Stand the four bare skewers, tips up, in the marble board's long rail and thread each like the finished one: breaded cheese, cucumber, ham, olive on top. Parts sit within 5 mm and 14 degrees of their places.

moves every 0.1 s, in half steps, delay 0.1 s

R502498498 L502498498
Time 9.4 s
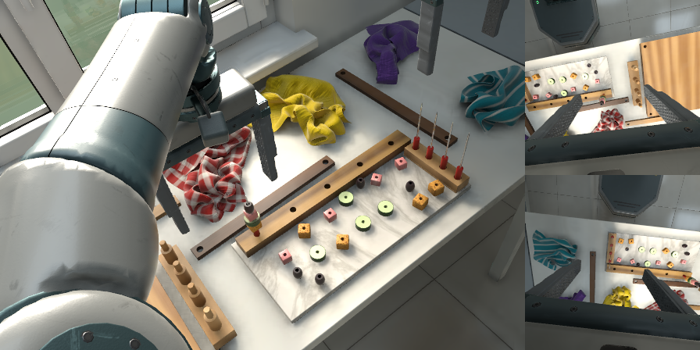C549 R559617405500600500416500445128e638572428 L470621344500600500416500445128e474549259

B500500506
B500500520
L502498498 B500500538
B500500552
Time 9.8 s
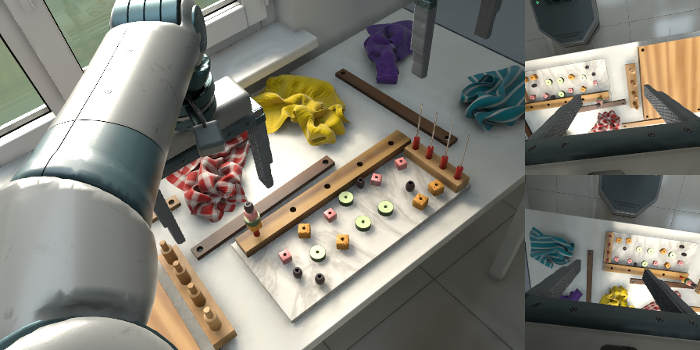C549 R554617403500600500419500442128e634572428 L468621338500600500419500442128e474549255

R501498496 B500500557
B500500553
B500500542
B500500524
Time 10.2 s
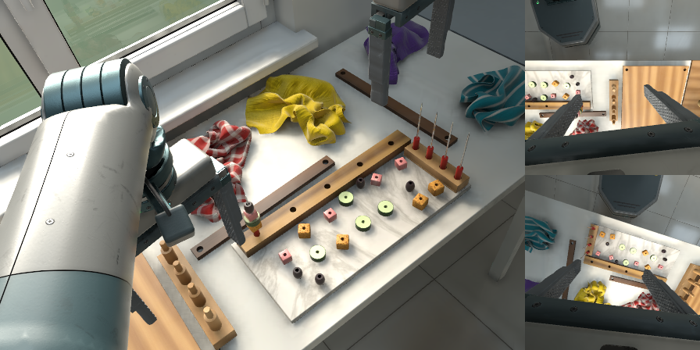C549 R536617392500600500429500429128e611572430 L461621314500600500429500429128e481549234

hold
hold
hold
hold
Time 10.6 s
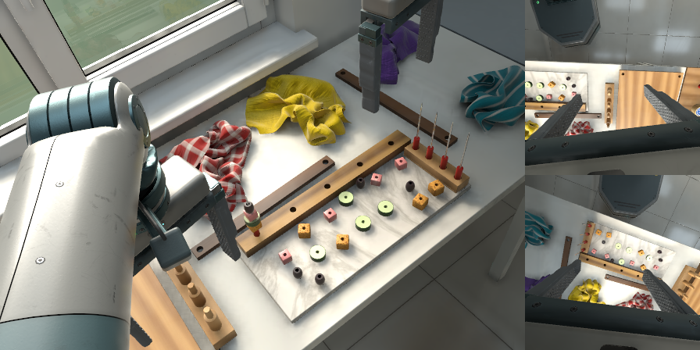C549 R534617390500600500431500428128e605572430 L461621311500600500431500428128e483549228

hold
R503492506500500500460e504494499
R506492517500502500460e512488498
R509512536500504500460e526492505
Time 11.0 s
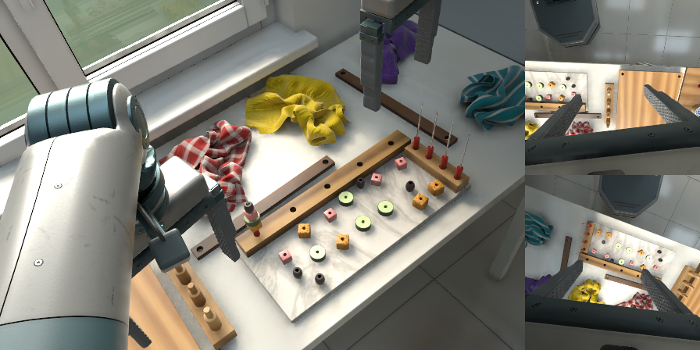C549 R533617391500600500431500428104e605572430 L460621310500600500431500428128e483549228

R511542552500506500460e532514518
R514570564500508500460
R515592571500508502479
R517602573500508500500
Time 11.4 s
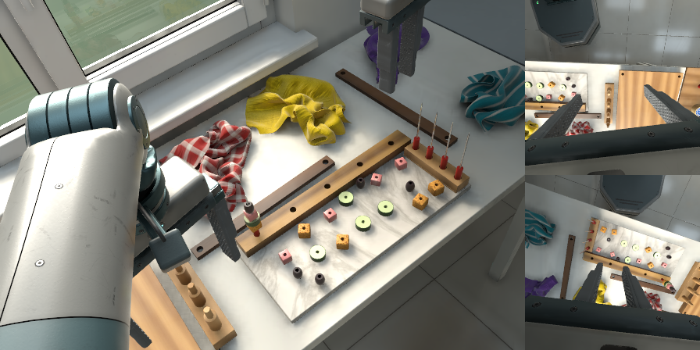C549 R535626401500600500428500431030e611575434 L460621310500600500431500428128e483549228

R519608571500508500500
R519610567500508500500e533566537
R520612563502510502500e534564533
R520612561502510502500e535562529
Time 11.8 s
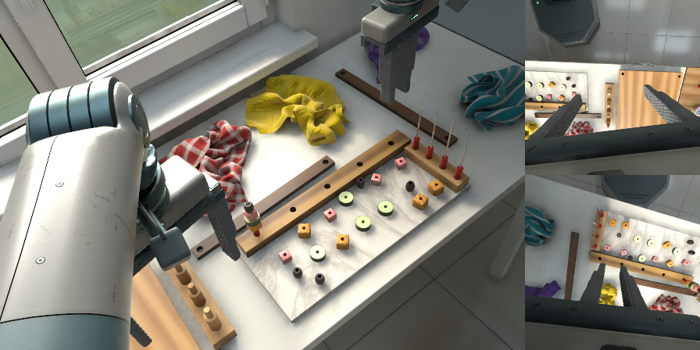C549 R537642411500600500425500434030e616584439 L460621311500600500431500428128e483549228

R522614559502510500500
R523616556500508500500
R526614550500508500500e531580524
R531610538500508500500
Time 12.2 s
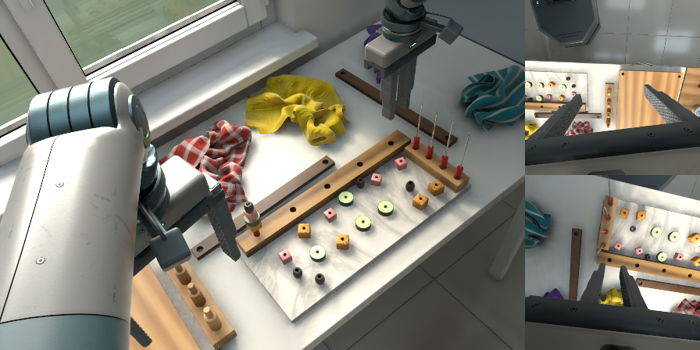C549 R541662421500600500422500438030e622595444 L460621310500600500431500428128e483549228

R535598525500508500500
R535572509
R529544494502504502500
R519518490
